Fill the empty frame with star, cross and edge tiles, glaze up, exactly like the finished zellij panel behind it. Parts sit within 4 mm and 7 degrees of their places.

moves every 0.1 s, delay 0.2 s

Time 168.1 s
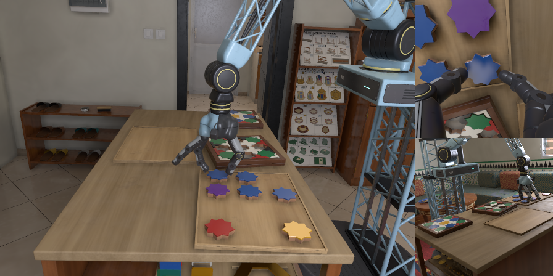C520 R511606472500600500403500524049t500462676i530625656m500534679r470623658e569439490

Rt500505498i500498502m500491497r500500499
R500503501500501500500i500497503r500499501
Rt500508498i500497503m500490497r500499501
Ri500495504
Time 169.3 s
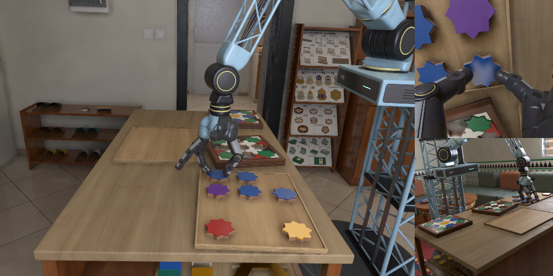C520 R511606472500600500403500525035t500470675i530614666m500528678r470614665e568440490

R501491500t500510497i500494504m500482494r500495504
R501487503i500494504m500484495r500492505
R501484508t500509497i500492505m500485495r500492505
R501484518500499500500t500511497i500492505m500482494r500492505
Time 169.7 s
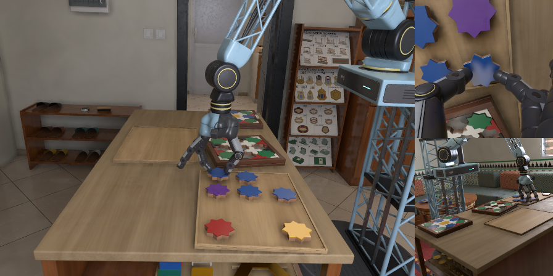C520 R511604472500600500403500525035t500469675i530609668m500527678r470609669e569439490

R503485529t500513496i500493504m500479492r500493504
R505489539500499500500t500515496i500495502m500477492
R506493546500499500500t500516495m500476491
R506497550500498500500i500498501m500475490
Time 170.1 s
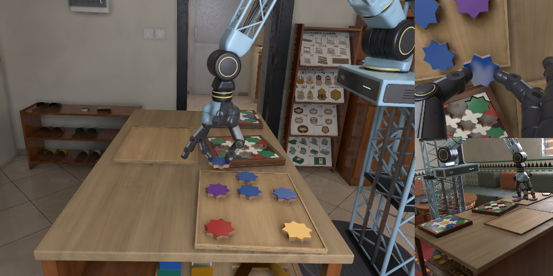C520 R512597481500600500403500524035t500469675i530601674m500527678r470600674e572433496

R506498551t500517495m500474490
R506499551500499499500t500518494m500473489r500499500
R506500550500499499500t500519494i500499500m500472489
R506503548i500498501m500471488r500498500
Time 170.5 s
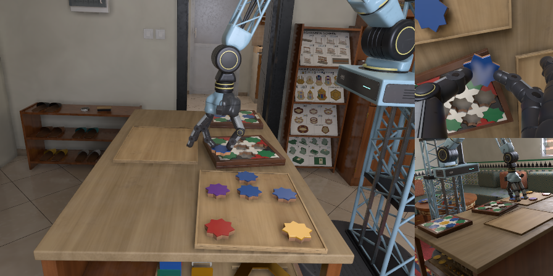C520 R515595501500600500402500521034t500469675i530598675m500526678r470598675e571427509

R506507543500499500500
R505511534
R503513522501499500500i500498501r500499501
R501511512
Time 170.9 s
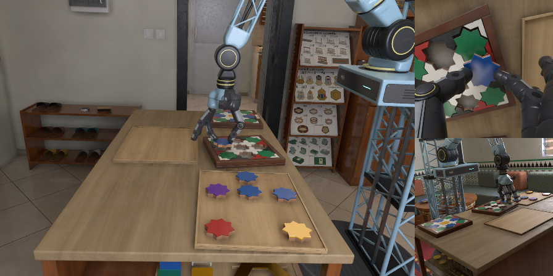C520 R517597520500600500402500520034t500469675i530597676m500526678r470596675e569426522

R500506504
R500502501500500500500
hold
R500501500
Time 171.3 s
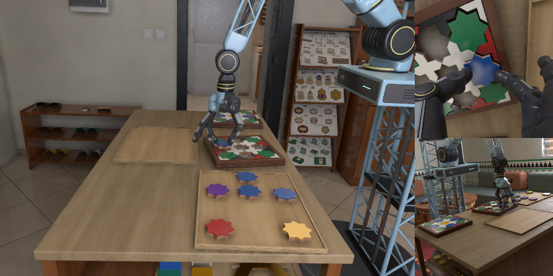C520 R517600525500600500402500519034t500469675i530595676m500526678r470595676e566428526

hold
R499503501500499500500
R498505501
R499507501
R500508500
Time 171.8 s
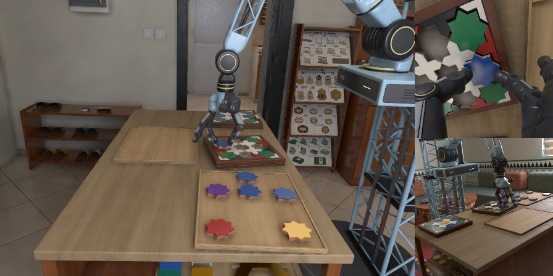C520 R517600525500600500402500519034t500469675i530595676m500526678r470595676e566428526

R500508500
R499507500
R500505500
R500503500
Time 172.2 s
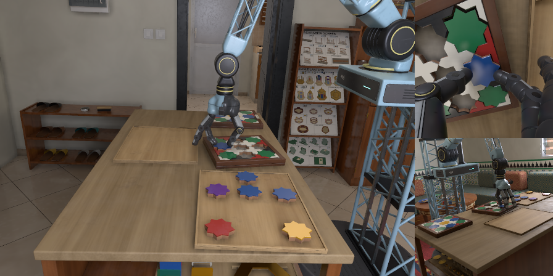C520 R517603525500600500402500518034t500469675i530595676m500526678r470595676e564430526

hold
R500502500
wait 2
Rt500517495i500502499m500474490r500502499
Rt500506498i500514492m500489496r500514493
Rt500494500i500523486m500506500r500517491
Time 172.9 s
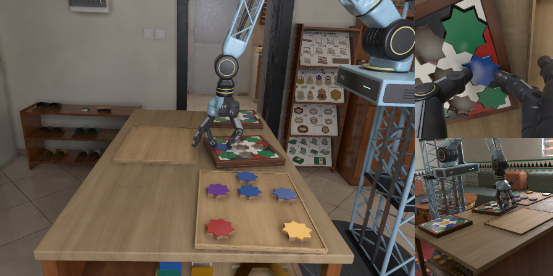C520 R516604525500600500402500518034t500469675i530595676m500526678r470595676e564431526

Rt500490500i500518489m500513500r500520487
Rt500488501i500516489m500515501r500514490
Rt500489501i500510492m500513501r500512490
R500501500t500495500m500509500r500508493
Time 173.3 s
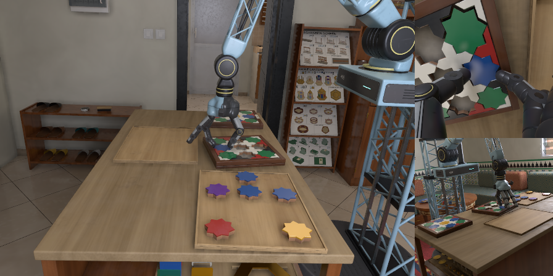C520 R517604525500600500402500518046t500464675i530616664m500533677r470614665e564431526

Rt500498500m500507500
R500501500t500501500
R500500500m500502501
R500497500m500499501
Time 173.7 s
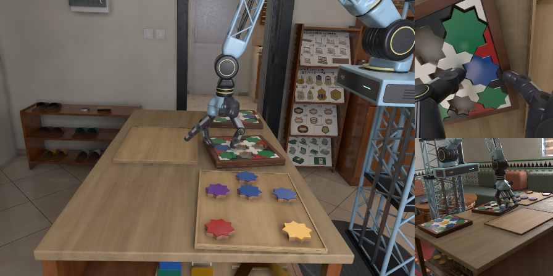C520 R517604525500600500402500518063t500457676i530625657m500543678r470624657e564431526

R500493500t500501500m500496500
R501489497500501500500m500495500
R502486492
R505486482500502500500
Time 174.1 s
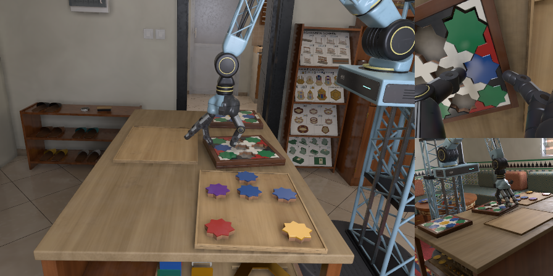C520 R517602525500600500402500518061t500458676i530625657m500542678r470624657e565430526

R509489471500504500500
R512493460500505500500
R515498452500505499500
R515502449500505500500
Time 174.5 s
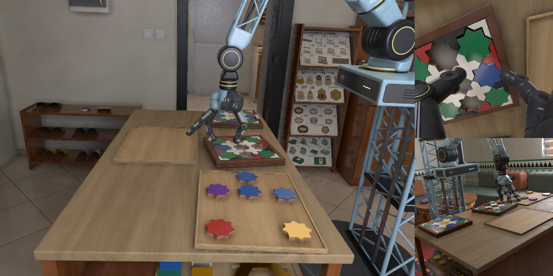C520 R519597516500600500403500523058t500458676i530625657m500539678r470624657e570425521

R515503448500505500500
R516504447500505500500
R516506447500505500500
R515509450500505500500
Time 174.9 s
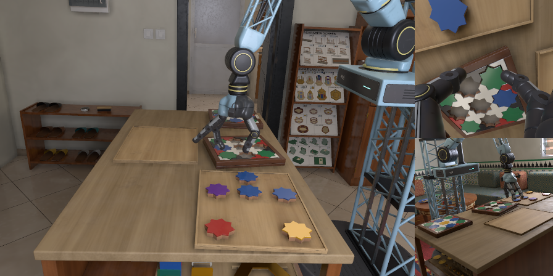C520 R526597495500600500405500530058t500458676i530625657m500539678r470624657e575425506

R513511456500505500500
R510513466500504500500
R507515477
R503513488499501500500
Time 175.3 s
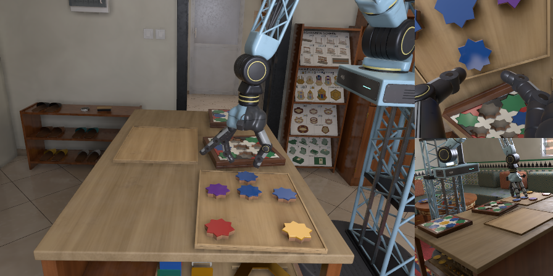C520 R532600475500600501407500537058t500458676i530625657m500539678r470624657e580428490

R501507495
hold
hold
hold
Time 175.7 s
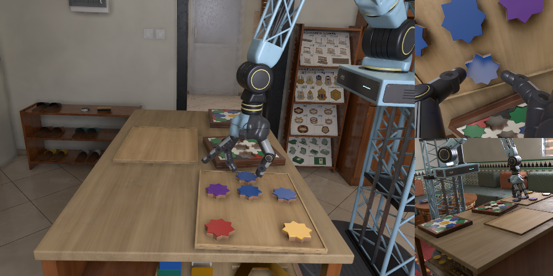C520 R533604470500600500408500539058t500458676i530625657m500539678r470624657e579431485

R501506501t500504500m500496500
R501510502t500507500m500493500
R500510502t500510500m500490500
R499505501t500511500m500489500
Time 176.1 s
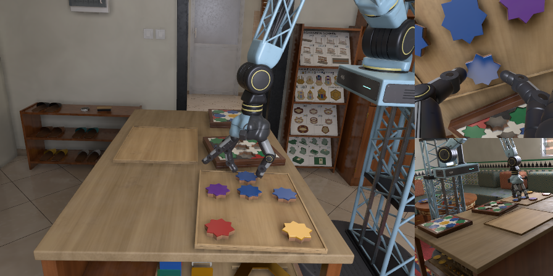C520 R533605470500600500408500539055t500459676i530625657m500537678r470624657e579432485

R500502500t500503499m500496499r500500501
Rt500504498i500498502m500493497r500497503
Ri500497503m500493497r500494505
Ri500497503m500494498r500496503
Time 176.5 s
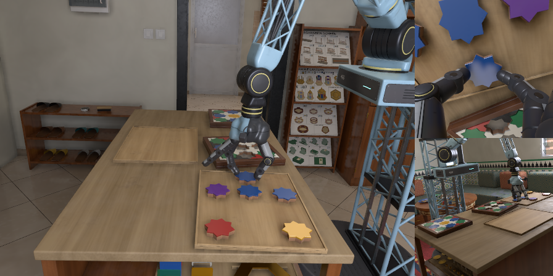C520 R533607470500600500408500539045t500465676i530625657m500532679r470625656e577433485

Rt500505499m500494499
hold
R500501501
hold
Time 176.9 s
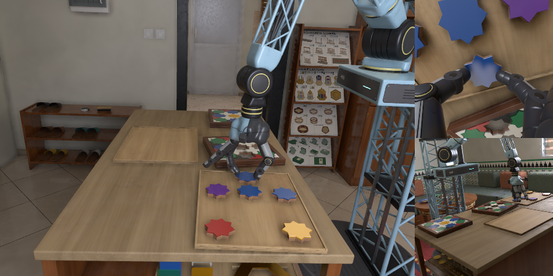C520 R533607470500600500408500539042t500465675i530621661m500530677r470615665e577433485

R500501500
R500500500t500504500i500500499m500493499r500505496
Rt500505499i500499500m500492498
R501498500t500505499m500492498r500504497
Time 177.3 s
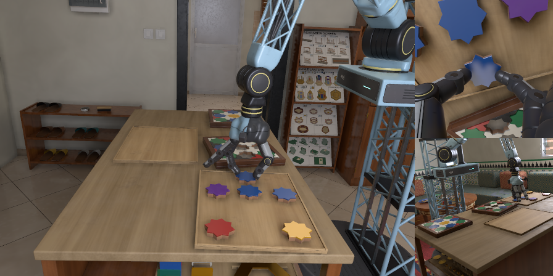C520 R533606470500600500408500539038t500467675i530620661m500529677r470615665e577433485

R501494500t500505499i500502498m500491498r500502498
R500489501t500506499i500503497m500490498r500500499
R500485506i500503497m500489497r500499500
R500484512500499500500t500508498i500503497m500489496r500495504
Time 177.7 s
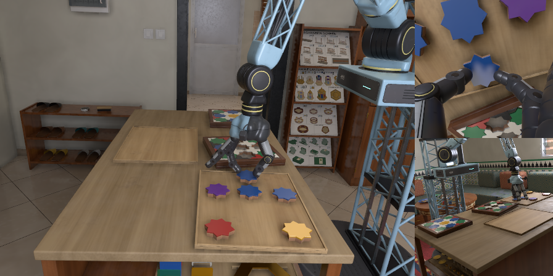C520 R533604470500600500408500539035t500468675i530614666m500527677r470618663e578432486

R499485523500498500500i500504497m500488496r500494505
R499488535500497500500t500509497m500486495r500494505
R498492544500496500500t500510497i500504497m500485495r500498502
R499496550500496499500t500511497m500484495
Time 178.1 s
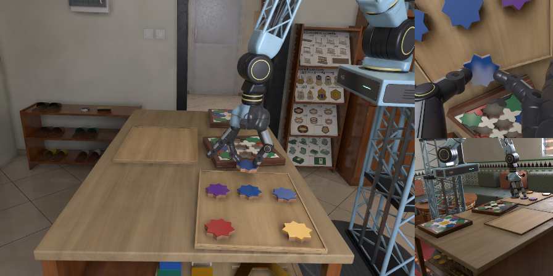C520 R533598477500600500407500537035t500468675i530612667m500526677r470613667e581426490

R499498552500497499500t500512497m500483494r500503498
R499499552500497500500t500513496i500501499m500482493
R498499552501496500500m500481493
R499499551501496499500t500514496i500501499m500479493r500500499
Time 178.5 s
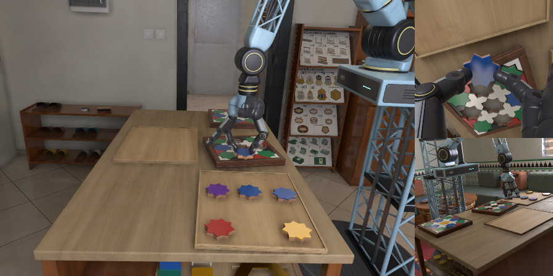C520 R533596498500600500405500532035t500468675i530613667m500526677r470613667e578422505

R498498551500497500500t500515496m500478492r500499501
R499499552500497500500t500516495i500502498m500477491
R500500553500497500500
R499503551500496500500t500517494i500502498m500475490r500501499
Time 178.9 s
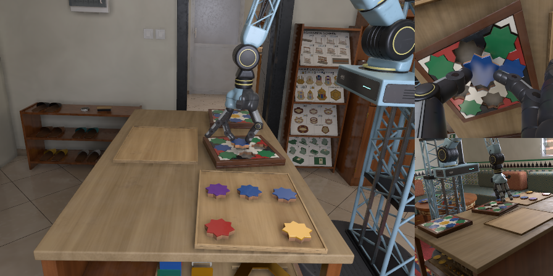C520 R532595519500600500404500526035t500468675i530610669m500526677r470611668e575420520

R499506546500496500500t500518494m500474489
R499509540501497500500t500519494i500504497m500473489r500499500
R499512528501498500500i500504497m500472488
R500513517t500520493m500471487r500502499
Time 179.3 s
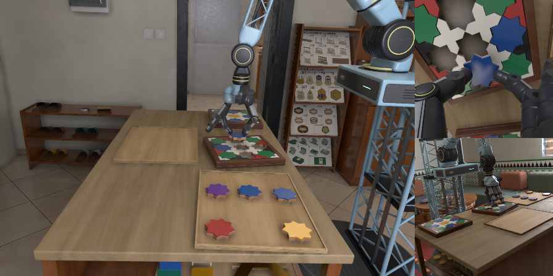C520 R531596540500600500402500521035t500468675i530606672m500526677r470609670e573420536

R500509508500499500500t500521493i500504498m500470487
R500504503t500522492m500469486r500504498
hold
Ri500499500m500468486
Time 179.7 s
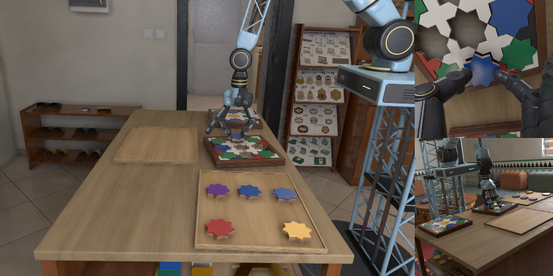C520 R531600546500600500402500519035t500468675i530607671m500526677r470607671e570423542

Ri500497502r500498501
R499502500i500495503r500496502
R498504500500501500500
R499506500r500495502
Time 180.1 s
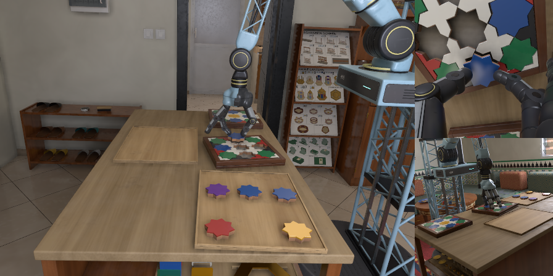C520 R531600546500600500402500519035t500468675i530607671m500526677r470607671e569423542

R500508500i500498501r500495503
R500508499i500498501r500494503
R500508499
R500506500i500498501m500469486
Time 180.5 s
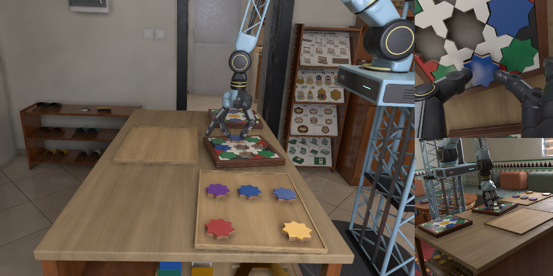C520 R531603546500600500402500520035t500468675i530603673m500526677r470601674e568425542

R500504500i500498501r500497501
hold
R500502500
Ri500498501m500468486r500499500
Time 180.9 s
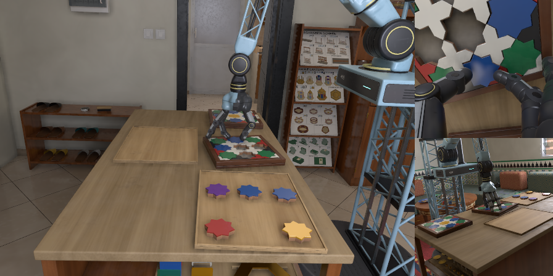C520 R531604546500600500402500520035t500468675i530601674m500526677r470596676e566427542

hold
Rm500469486
Rt500514495i500506496m500478491r500508496
R500501500t500501499i500515491m500497498r500517491
Rt500491500i500516490m500511500r500523487
Rt500490501i500516489m500514501r500517489
Rt500490501i500511491m500514502r500513489
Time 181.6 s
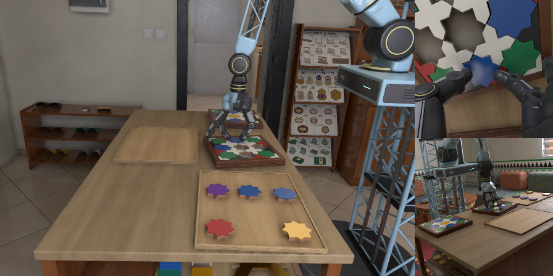C520 R531605546500600500402500520035t500468675i530606671m500526677r470602672e566427542

Rt500495501i500509492r500505496
Rt500498500
Rm500504500r500505496
R500501500i500501499r500505496
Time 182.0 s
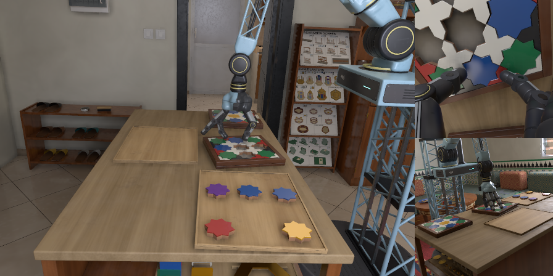C520 R531604546500600500402500520056t500459676i530622659m500538678r470618663e566427542

R500499500
R500495500m500501500
R500491499m500499500r500502498
R502488495m500498500
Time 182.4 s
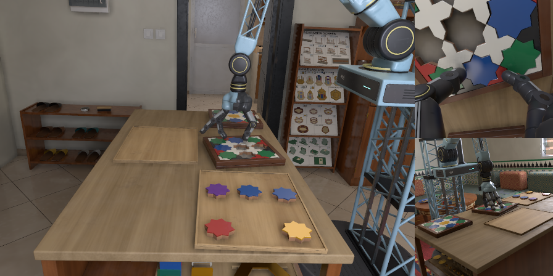C520 R531604546500600500402500520060t500458676i530625657m500541678r470623659e567426542

R504486488r500503497
R506487476500501500500
R509490465500502500500
R511495455500502500500
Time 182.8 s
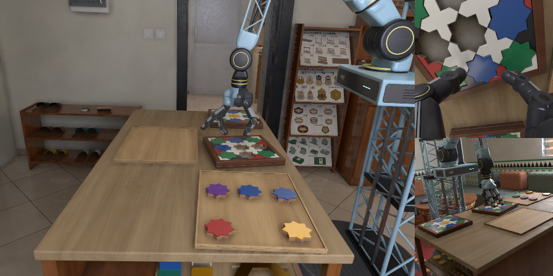C520 R531599544500600500402500520059t500458676i530625657m500540678r470622659e570422540

R513499449500502500500
R514502447
R514502446500502499500
R514502447
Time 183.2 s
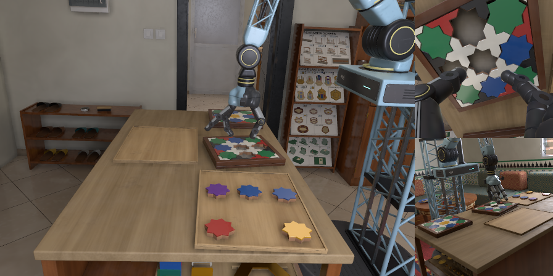C520 R536596526500600500403500523058t500458676i530625657m500540678r470622659e575419527

R513502447500502500500
R514503447
R514503447500501500500
R514502447499502500500
